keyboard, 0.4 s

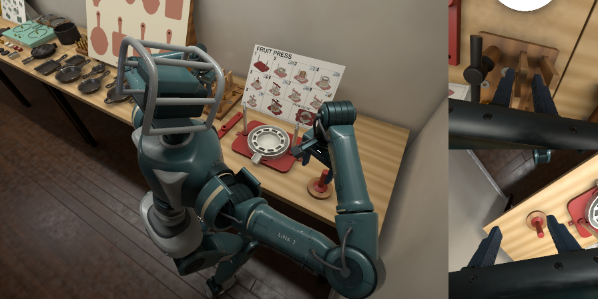R 208 602 408, 0 100 1, -60 -1 80, 69. L -151 777 1012, -1 100 1, -82 -1 57, 28. Base. Camera 896, -6 77 64, 100 8 0

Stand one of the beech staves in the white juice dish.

L> f22 s2 x26
